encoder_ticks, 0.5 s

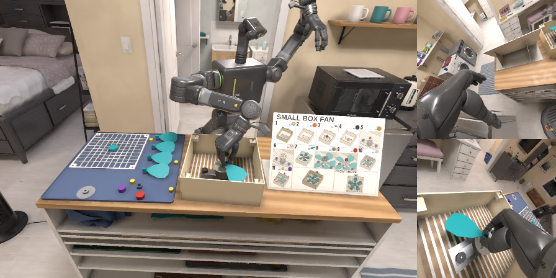R joints 109 42 -105 87 71 -107 122, 543 -334 93, 0 0 -100, 13 -99 0, 1, tips 15 35 124, 16 57 125, 6 45 63, -10 43 56, -22 42 51. L joints 17 136 47 105 133 -92 43, 262 239 442, 0 0 -100, -100 0 0, 96, tips 15 12 123, 21 -106 124, 4 -106 125, -13 -107 122, -28 -104 102. Torso joints 273. Base. Camera 1128 -680 640, -76 35 -55, 40 92 3
3287,2528,851,3035,2858,834,3431,1,15,35,124,16,57,125,6,45,63,-10,43,56,-22,42,51,2246,3591,2583,3239,3565,1003,2535,96,15,12,123,21,-106,124,4,-106,125,-13,-107,122,-28,-104,102,273,0,0,2048

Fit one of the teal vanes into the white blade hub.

3295,2524,822,3034,2870,853,3446,0,17,52,118,19,41,119,6,45,63,-10,43,55,-21,41,51,2246,3591,2583,3239,3565,1003,2535,96,15,12,123,21,-106,124,4,-106,125,-13,-107,122,-28,-104,102,272,0,0,2048
